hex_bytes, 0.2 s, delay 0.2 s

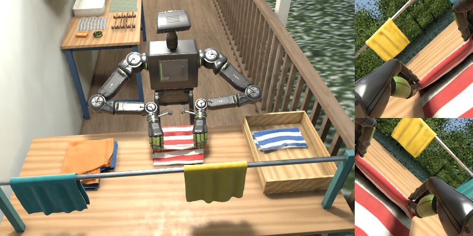R -127 1251 1178, 7 88 -48, 23 -48 -85, 0, tips 16 37 124, 23 53 127, 1 50 126, -13 47 122, -28 49 109. L 67 1249 1191, -2 88 -48, 12 48 87, 0, tips 16 -39 124, 22 -54 127, 3 -51 127, -13 -47 122, -27 -49 110. Base. Camera 2119, -2 66 75, 100 3 0

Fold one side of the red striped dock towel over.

83970083B7A87EC7FAFFF80080080080080080080080080080080080080080080081E90983983E7FA801FFF800800800800800800800800800800800800800800800800800800
